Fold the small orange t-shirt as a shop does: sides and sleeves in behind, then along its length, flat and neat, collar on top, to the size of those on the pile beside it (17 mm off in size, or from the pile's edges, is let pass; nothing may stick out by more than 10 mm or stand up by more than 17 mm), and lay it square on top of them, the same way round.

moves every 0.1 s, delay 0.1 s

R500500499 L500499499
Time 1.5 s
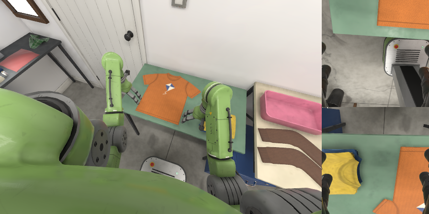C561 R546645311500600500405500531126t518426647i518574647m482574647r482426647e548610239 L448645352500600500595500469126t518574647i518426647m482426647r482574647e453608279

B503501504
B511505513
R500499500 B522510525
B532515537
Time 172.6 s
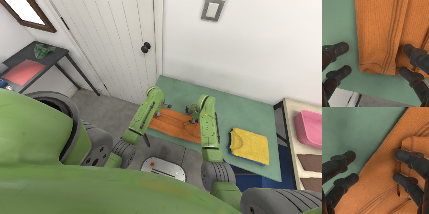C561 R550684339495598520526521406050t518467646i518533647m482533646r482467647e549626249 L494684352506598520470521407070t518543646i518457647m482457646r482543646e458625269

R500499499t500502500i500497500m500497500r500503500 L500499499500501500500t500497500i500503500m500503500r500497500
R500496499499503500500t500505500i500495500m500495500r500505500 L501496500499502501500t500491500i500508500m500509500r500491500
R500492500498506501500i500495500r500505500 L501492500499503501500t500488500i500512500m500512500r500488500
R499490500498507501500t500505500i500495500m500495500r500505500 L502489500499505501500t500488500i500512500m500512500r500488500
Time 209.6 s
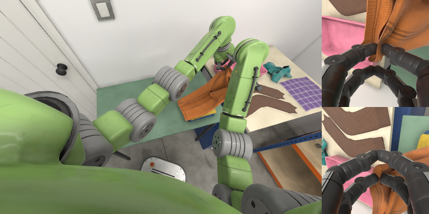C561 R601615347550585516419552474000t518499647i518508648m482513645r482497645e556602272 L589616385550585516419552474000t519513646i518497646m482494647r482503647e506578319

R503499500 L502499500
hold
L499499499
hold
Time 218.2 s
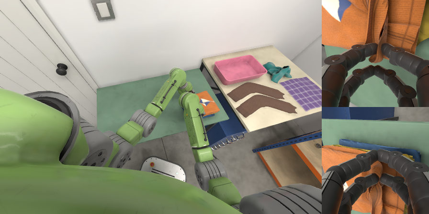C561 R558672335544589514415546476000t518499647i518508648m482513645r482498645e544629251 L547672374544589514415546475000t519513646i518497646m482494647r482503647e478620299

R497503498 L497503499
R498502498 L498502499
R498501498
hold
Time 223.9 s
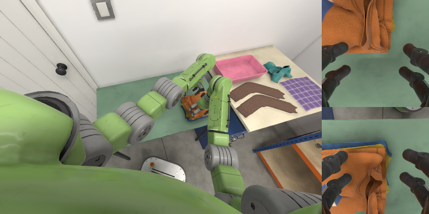C561 R556665336487599495405486472072t518456646i518544646m482544647r482456647e553621264 L546665373487599496405487472072t519544647i518456646m482456647r482544646e503591318

R497506500 L496506498
R496505500 L495507498
R495505500 L495505498
R495505499 L494504497
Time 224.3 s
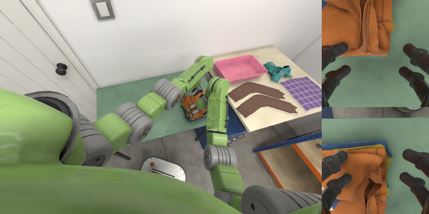C561 R555668336487599495405486473072t518456646i518544646m482544647r482456647e552622264 L545668373487599495405487473072t519544647i518456646m482456647r482544646e502593317

R495503499 L494504497
R494502498 L493503497
R493502498 L492502497
R491501497 L491501497
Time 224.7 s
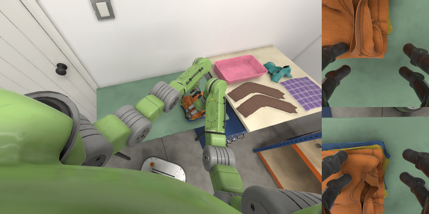C561 R552670336487599495405486472072t518456646i518544646m482544647r482456647e551623263 L542670372488599496405487473072t519544647i518456646m482456647r482544646e500596316

R490501497 L489501496
R489501496 L487501495
R488501495 L487500495
R488501495 L487500495
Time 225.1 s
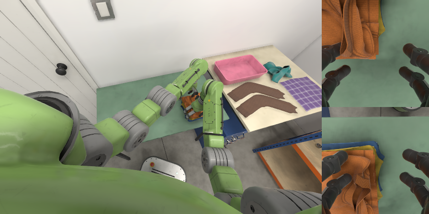C561 R548671335487599496405486472072t518456646i518544646m482544647r482456647e550624261 L538671371488599496405487473072t519544647i518456646m482456647r482544646e496600313

R489501496 L488500495
R489500496 L488501495
R489500496 L489501496
R490501495 L489500496
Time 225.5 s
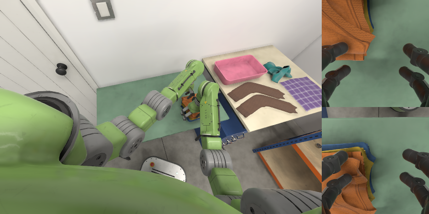C561 R544671333487599496405486473072t518456646i518544646m482544647r482456647e549625260 L533671369488599496405487473072t519544647i518456646m482456647r482544646e493603311

R490502495 L489500496
R490501495 L489501495
R490501496 L489501495
R490501496 L489501496
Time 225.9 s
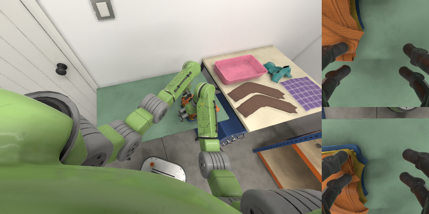C561 R539672331487599496405486472072t518456646i518544646m482544647r482456647e548626258 L529672368488599496405487473072t519544647i518456646m482456647r482544646e489606308

R490502496 L489502496
R490502495 L489503495
R490503495 L490502496
R491503496 L491502496
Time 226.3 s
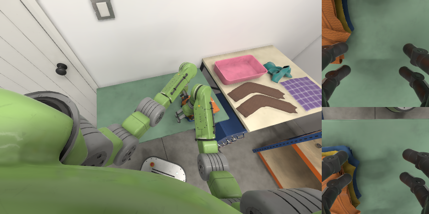C561 R535673330487599496405486472072t518456646i518544646m482544647r482456647e547627257 L524673366488599496405487473072t519544647i518456646m482456647r482544646e486608306

R491502496 L491502496
R491500496 L491501496
R492500496 L491500496
R492499497 L491499497
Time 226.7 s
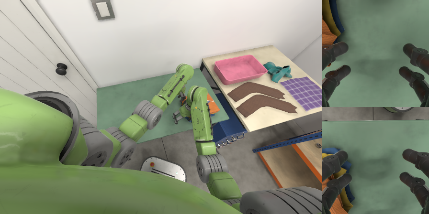C561 R531674329487599496405486473072t518456646i518544646m482544647r482456647e546628256 L520674365488599496405487473072t519544647i518456646m482456647r482544646e483610304

R492498497e499499501 L492498497e496505498
R493497497e498497499 L493497497
R493496497e499498499 L493497497
R493496497 L493496497
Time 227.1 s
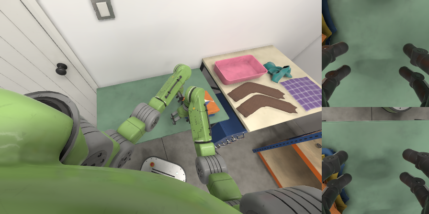C561 R528674328487599496405486473072t518456646i518544646m482544647r482456647e545628255 L517674364488599496405487473072t519544647i518456646m482456647r482544646e481612302

R494496497 L494497496
hold
L498499499
hold
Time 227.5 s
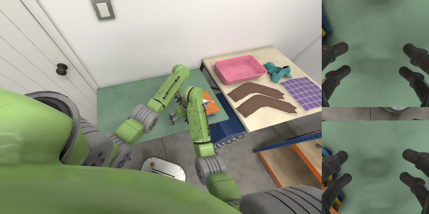C561 R526673327487599496405486472072t518456646i518544646m482544647r482456647e545628255 L515673363488599496405487473072t519544647i518456646m482456647r482544646e480612302

L500499499
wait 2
L500500499
R499499499 L501500499
hold
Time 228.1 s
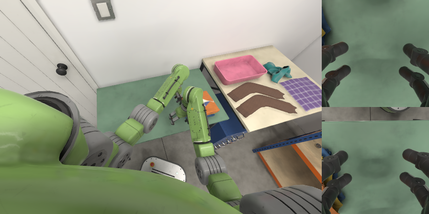C561 R526673327487599496405486473072t518456646i518544646m482544647r482456647e545628255 L515673363488599496405487473072t519544647i518456646m482456647r482544646e480612302

hold
hold
R500497499t500495500i500505500m500505500r500494500 L500496499t500505500i500494500m500495500r500506500
R500494499501500499500t500489500i500511500m500511500r500489500 L500494499501500499500t500511500i500489500m500489500r500511500
R500492499t500485500i500515500m500516500r500485500 L499493499501500497500t500515500i500484500m500484500r500516500
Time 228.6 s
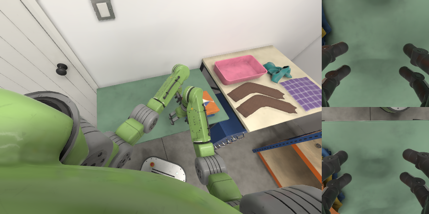C561 R526672327487599496405486473077t518453646i518547647m482546647r482453647e545627255 L516672363488599496405487473078t519547647i518453646m482453647r482547647e480612301

R500491499500500499500t500484500i500517500m500518500r500483500 L499491499501500496500t500515500i500483500m500483500r500517500
R501490499500500499500t500485501i500517500m500518500r500482500 L499490499501500497500t500517500i500482500m500482500r500518500
R502489499501500498500t500487501i500514500m500514500r500485500 L500490499501500497500t500511501i500486500m500486500r500514500
R503488499t500492500 L500489499501500496500t500506501
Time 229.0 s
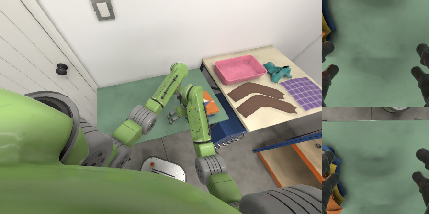C561 R527668327489599497405488472120t518433647i518568647m482569647r482431647e545625255 L516669363492600497404492472122t519568647i518431647m482431647r482569647e478612300

R503487500500500498500t500495499m500503500 L500488499502500496500t500505499
R504486500500500498500i500501500 L500488499502500495500t500503499
R504486499501500498500t500499500e500487500 L500487499501500495500e497501499
R506486499501500498500 L500487499501500495500
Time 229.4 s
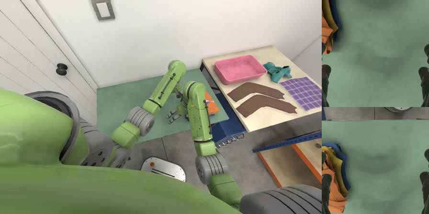C561 R528662327491600497404491472126t518426646i518574647m482574647r482426647e545621255 L516664363500600500404500472126t519574647i518426647m482426647r482574647e476612298

R507486500501500498500 L501486499502500495500
R507486500500500498500 L500486499502500495500
R508485499500500498500 L500485500502500494500
R510486500501500497500 L502486499501500494500
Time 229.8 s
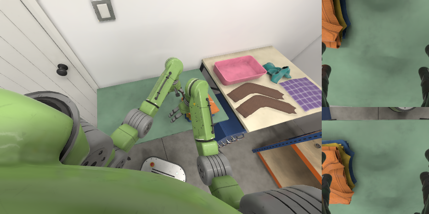C561 R532657327494600498404494472126t518426647i518574647m482574647r482426647e545618256 L516659364507600503404508473126t519574646i518426647m482426647r482574647e474613296

R512486500 L502486499501500495500
R514486500500499498500 L503486499502500495500
R516486501500499498500 L504486498502500495500
R519487501501500498500 L505487498502500495500
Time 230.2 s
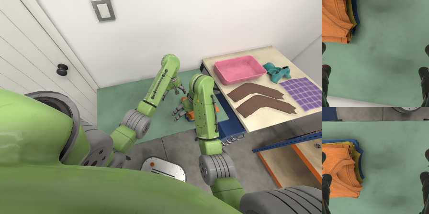C561 R537651328497600499404497472126t518426647i518574647m482574647r482426647e546613256 L518653364516599505405516473126t519574646i518426647m482426647r482574647e472612295

R520488501501500498500 L505488498501500495500
R521488501 L505487498501500495500
R522488501500500498500 L506487499502500495500
R524489501501500497500 L506489498502500495500
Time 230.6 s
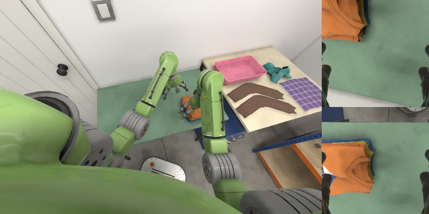C561 R546646329499600500404499471126t518426647i518574647m482574647r482426647e548609256 L520647363523597507407524473126t519574646i518426647m482426647r482574647e471611294

R524490501 L506489498501500496500
R523490501500499498500 L506489498501500496500
R523491501500499498500 L507490498501500496500
R522492501501500498500 L506492498501500496500
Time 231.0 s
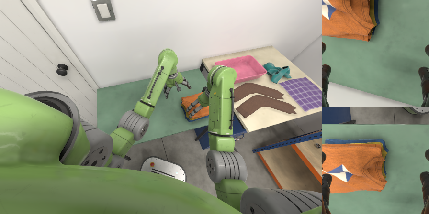C561 R557642330502600500404502471126t518426647i518574647m482574647r482426647e550606257 L523643363529595509408531474126t519574646i518426647m482426647r482574647e471611293

R520493501 L506492498501500496500
R518493501 L505492498501500497500
R517494501500500498500 L504493498501500498500
R515495500 L504495499501500498500
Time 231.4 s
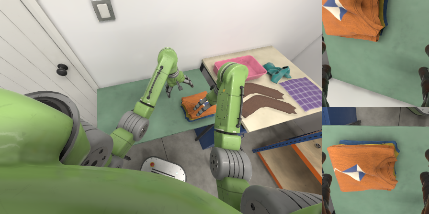C561 R566639331504600501404504471126t518426647i518574647m482574647r482426647e552604259 L526639363534594511410535474126t519574646i518426647m482426647r482574647e471610293

R512496500 L503496499501500498500
R507497500
R502498499
L500499499
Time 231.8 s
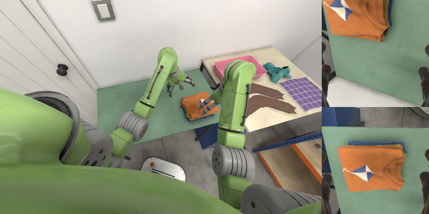C561 R570638331505600501404505471126t518426647i518574647m482574647r482426647e553603259 L527638362536593512411537474126t519574646i518426647m482426647r482574647e471610293

hold
R499500499501500500500t500503500i500497500m500497500r500503500 L499499499
R499500500501502500500t500509500i500491500m500491500r500509500 L495500498
R499500501500505500500t500511500i500488500m500489500r500511500 L492500497
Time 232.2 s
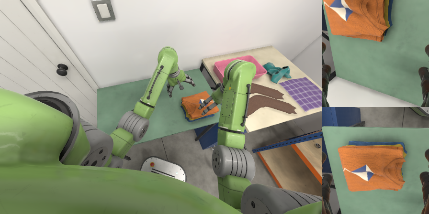C561 R570638331505600502404505471126t518428647i518572647m482572647r482428647e553603259 L527638362536593512411537474126t519574646i518426647m482426647r482574647e470610292

R498499502500507500500t500510499i500490499m500490499r500510499 L489500497500500501500
R498500502500507500500t500501501i500496501m500496501r500503501 L487500497499500502500
R499501502501508500500t500511502i500481502m500482502r500518502 L485500497
R498501503501510500500t500499500i500499500m500499500r500502500 L484501497499501502500
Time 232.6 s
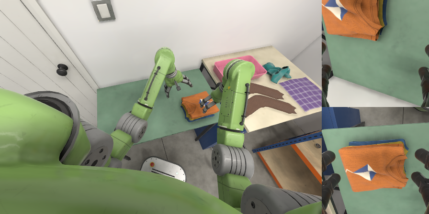C561 R570638332505600501402505481107t518438648i518561647m482561648r482439648e553604261 L522638362534593511410536474126t519574646i518426647m482426647r482574647e468611291

R497501503500511501500t500500498r500499498 L483501496
R497501504500511501500t500501499i500498499m500497499r500503499 L482501496500500502500
R498502505501512500500t500514501i500479500m500478500r500521500 L481502496500500503500
R497502505501513500500t500499499i500503499m500503499r500496499 L481501496499500503500
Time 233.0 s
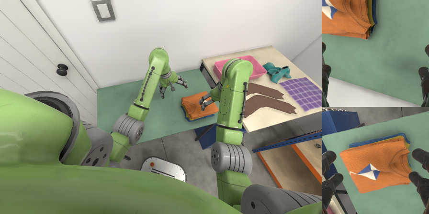C561 R569639334504600501400504498095t518443647i518554647m482554648r482447647e554605263 L514639360532594511409533475126t519574646i518426647m482426647r482574647e466611288

R496503505501513501500t500495499 L480502496499501503500
R496503506501513501500 L480502495499501502500
R496504506501514500500 L480502495499500502500
R495504507501515500500 L480502495499500503500
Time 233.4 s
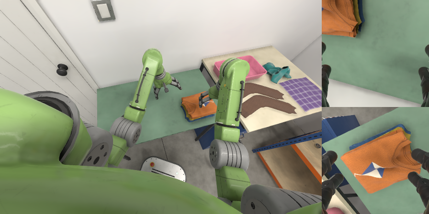C561 R567641337504600501402503518101t518441647i518558647m482558647r482441647e554607266 L506640359529595509408530475126t519574646i518426647m482426647r482574647e463611286

R495504507501516501500 L480502496499501503500
R494505507500518501500 L481502496499501503500
R493506508500518501500 L480502495499501503500
R493506508501518501500 L481502496500500503500
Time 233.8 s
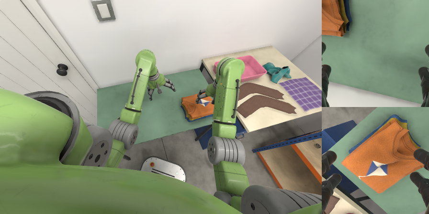C561 R565643341503600500410503543102t518441647i518559646m482559647r482440646e553609270 L497641357525597508407526476126t519574646i518426647m482426647r482574647e461610284

R492507508501518501500 L481503496499500503500
R491507508500518500500 L482502495499501503500
R491508508500517500500 L483503495499501503500
R491508508501517501500 L485503496e497504499
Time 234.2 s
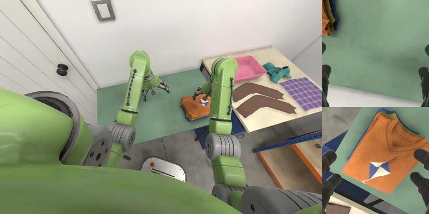C561 R562646345503600499425502566102t518441647i518559646m482559647r482440646e552612274 L489643356521598507405522476126t519574646i518426647m482426647r482574647e459610282

R491508507501516501500 L485502497499500502500
R491508507501515501500 L486502497499500503500
R491508507501515500500 L488501496500501503500
R491509507501514500500 L488502496500501502500
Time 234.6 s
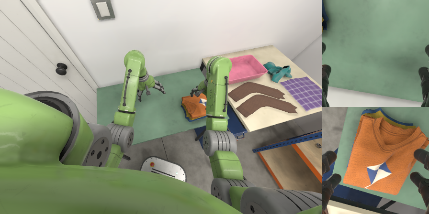C561 R558649349501600500443501582102t518441647i518559646m482559647r482440646e551615277 L482643355518598505405518476126t519574646i518426647m482426647r482574647e458610280

R492507506501513501500 L489502497
R492507505500511501500 L491502497499500502500
R493507505500510501500 L492502497
R494506505501509500500 L493501498500500502500
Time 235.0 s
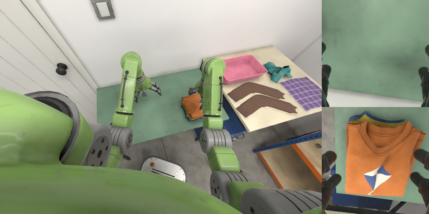C561 R554653352501600499459501591102t518441647i518559646m482559647r482440646e550618280 L478644354515599505404516477126t519574646i518426647m482426647r482574647e457610280

R495504504501508500500 L494501498
R495503503500507500500 L495501498500501501500
R497502501500504500500 L497500498
hold
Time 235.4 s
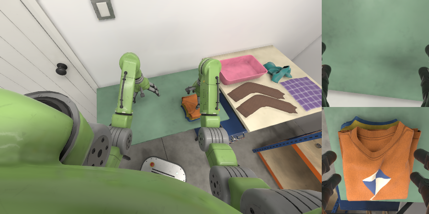C561 R552655354501600499470501595102t518441647i518559646m482559647r482440646e549619282 L475644353514599504404514478126t519574646i518426647m482426647r482574647e457610279

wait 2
Re500483493
Re500483493
R501499498
hold
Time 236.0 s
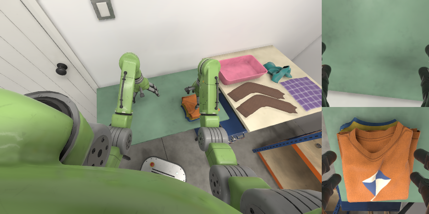C561 R552655354500600500470500596102t518441647i518559646m482559647r482440646e549620282 L475644353514599504404514478126t519574646i518426647m482426647r482574647e457610279

hold
R501499499
hold
R500500499
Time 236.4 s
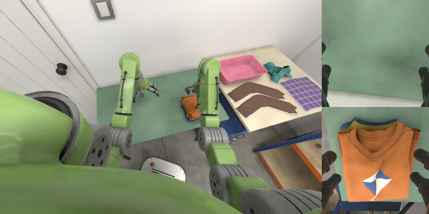C561 R552655354500600500470500596102t518441647i518559646m482559647r482440646e550620282 L475644353514599504404514478126t519574646i518426647m482426647r482574647e457610279

R500503498501500501500
R501507498
R501511498502500501500
R501512499
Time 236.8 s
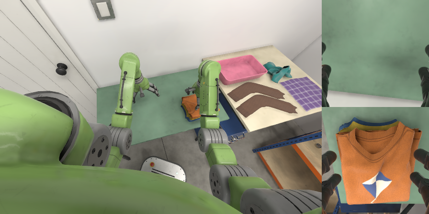C561 R552658354499600501470498596102t518441647i518559646m482559647r482440646e550622280 L475644353514599504404514478126t519574646i518426647m482426647r482574647e457610279

R501514499503500500500
R500515499503500501500
R500516498503500501500
R501516498503500501500
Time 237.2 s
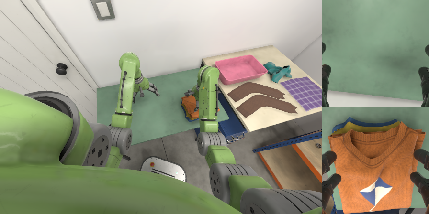C561 R552665354499600505470495595102t518441647i518559646m482559647r482440646e550627277 L475644353514599504404514478126t519574646i518426647m482426647r482574647e457610279

R501516498
R501514499
R500513499501500500500
R500512499502500500500
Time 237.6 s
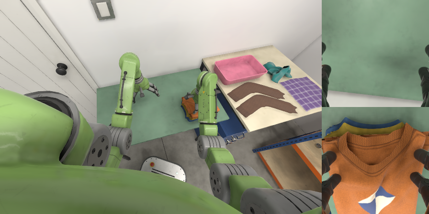C561 R552672354498600507470493595102t518441647i518559646m482559647r482440646e550629275 L475644353514599504404514478126t519574646i518426647m482426647r482574647e457610279

R500510499
R500508499
R500506499
R500505498
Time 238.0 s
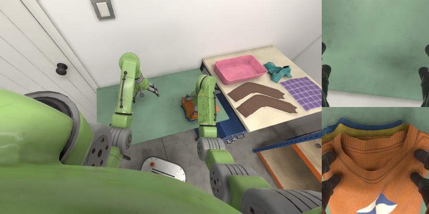C561 R552676354498600508470492595102t518441647i518559646m482559647r482440646e550631274 L475644353514599504404514478126t519574646i518426647m482426647r482574647e457610279

hold
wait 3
Rr500501500
R500500500t500494500i500506500m500505500r500495500
Rt500489499i500509500m500508500r500490500
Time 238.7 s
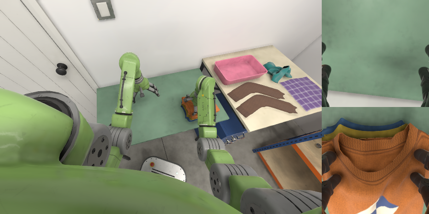C561 R552677354498600508470492595105t518439647i518560646m482560647r482440646e550631274 L475644353514599504404514478126t519574646i518426647m482426647r482574647e457610279

R500500501t500489499m500507500r500489500
R500500501r500492500
R499500501t500496499
R499500501t500499500
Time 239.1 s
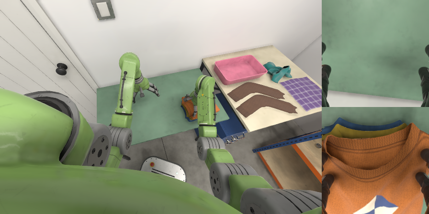C561 R552677355498600508470492595124t518428646i518568646m482568647r482429647e550630274 L475644353514599504404514478126t519574646i518426647m482426647r482574647e457610279

R500499501
R500499500r500501500
R500500500t500503501i500497501m500498501r500500501
Rt500509502i500490502m500491502r500508502
Rt500514503i500483503m500484503r500517504
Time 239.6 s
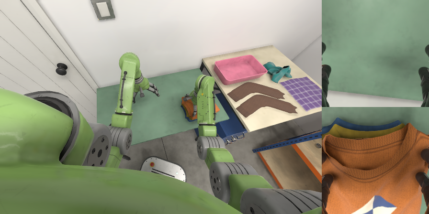C561 R552677356498600508470492595122t518429646i518567647m482566647r482428647e550630275 L475644353514599504404514478126t519574646i518426647m482426647r482574647e457610279

Rt500517504i500478503m500478503r500525505
R500500499501500501500t500511502i500486501m500486501r500518503
Rt500504500i500497500m500497500r500508501
Ri500504499m500504499r500501499
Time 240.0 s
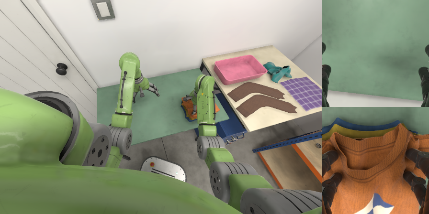C561 R552677356498600508471492595086t518445649i518546649m482547650r482444650e550630275 L475644353514599504404514478126t519574646i518426647m482426647r482574647e457610279

Rt500499498i500505498m500505498r500500498
Rt500500498
Rt500502498m500501498r500502498
Rt500503499i500500499m500499499r500503499
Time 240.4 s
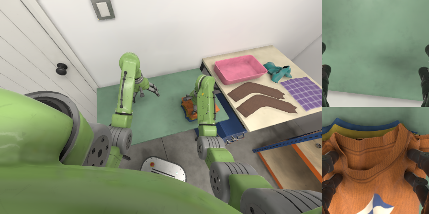C561 R552677356497600508470492595091t518444647i518551648m482551648r482442648e550630275 L475644353514599504404514478126t519574646i518426647m482426647r482574647e457610279

hold
Rt500502500r500503500
hold
Rt500493501i500510500m500510500r500493500
Ri500509500r500493500
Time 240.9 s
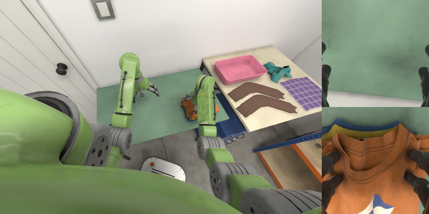C561 R552677356497600508470491595092t518445647i518553647m482552647r482442647e550630275 L475644353514599504404514478126t519574646i518426647m482426647r482574647e457610279

Rt500492500i500508500m500509500r500494500
Rt500494499i500507499m500508499
Ri500507499m500507499
Ri500506500
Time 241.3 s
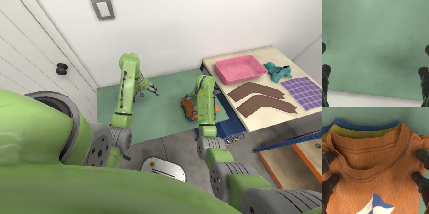C561 R552677356497600508470491595111t518437647i518563647m482564647r482438647e550630275 L475644353514599504404514478126t519574646i518426647m482426647r482574647e457610279

Rt500499500i500504500m500503500
hold
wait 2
R500497499
R500495499
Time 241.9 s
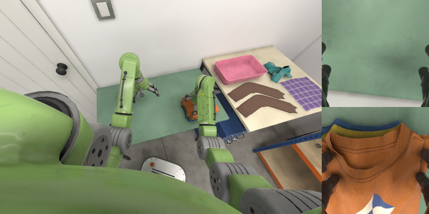C561 R552676356497600508470492595115t518436647i518567647m482567647r482438647e550630275 L475644353514599504404514478126t519574646i518426647m482426647r482574647e457610279

R500493499
R500491499
R500488499
R501487499
